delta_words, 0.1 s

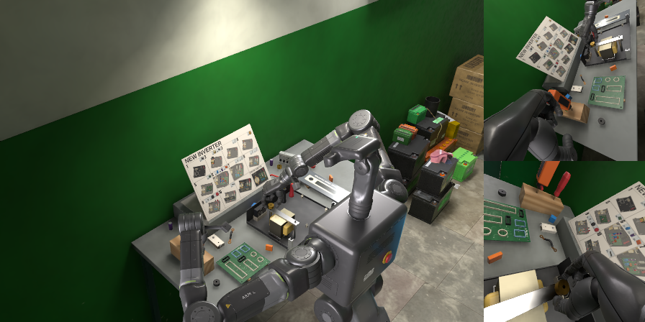R 118 1259 1462, 0 100 0, -100 0 -3, 18, tips 15 24 124, 15 70 125, 6 43 74, -10 40 66, -21 39 59. L -137 1103 1074, 0 100 0, -3 0 -100, 20, tips 17 -22 107, 17 -72 108, 6 -43 74, -10 -40 66, -21 -39 59. Base. Camera 1375, 0 57 82, 100 1 0

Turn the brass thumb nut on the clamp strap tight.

R right 0 ccw 11 close 1t500500500i500499500m500500500l501500501 L right 0 tipaway 0 open 1t500500500i500500500m500499500r500500499l500500500 B500500500
